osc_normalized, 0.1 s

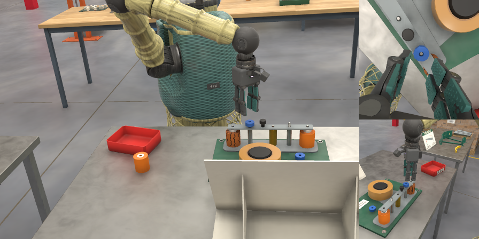R 710 -20 147, 0 -1 -100, 29 -96 1, 37. Camera 1928 -448 754, -89 14 -44, 20 97 -10

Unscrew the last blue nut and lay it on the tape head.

[-0.001, 0.000, -0.067, 0.000, 0.000, 0.000, 0.36]
